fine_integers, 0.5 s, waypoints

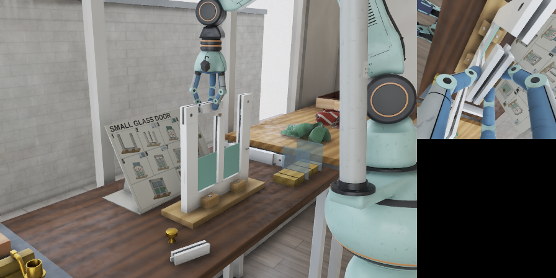R 355 261 324, 0 1 -100, 97 25 0, 28, tips 0 -16 150, 19 16 148, -19 16 148. Base. Camera -501 882 525, 78 -56 -28, -58 -81 1
35461,26052,32374,-19193,-24789,-27,2813,0,-1628,14992,1890,1634,14766,-1883,1635,14776,0,0,0

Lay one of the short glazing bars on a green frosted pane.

35316,26701,31345,-19234,-24772,-18,1322,0,1492,13124,832,-604,13910,-825,-604,13920,0,4,0
